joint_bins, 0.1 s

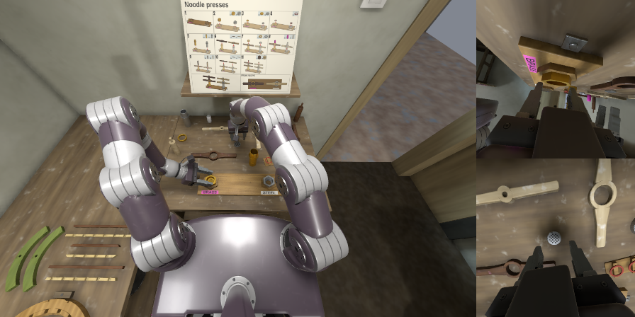R joints -21 53 14 60 -4 45 20, 584 2 77, 15 0 -99, 7 -100 1, 54. L joints 24 47 12 122 72 52 -2, 350 135 59, 6 -79 -62, 100 8 0, 51. Torso joints 644. Base. Head 0 57. Camera 14 2 747, 54 0 -84, 0 -100 0

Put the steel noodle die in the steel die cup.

128 134 127 124 128 127 128 145 128 128 128 128 128 128 128 137 128 128 128 128 128 128
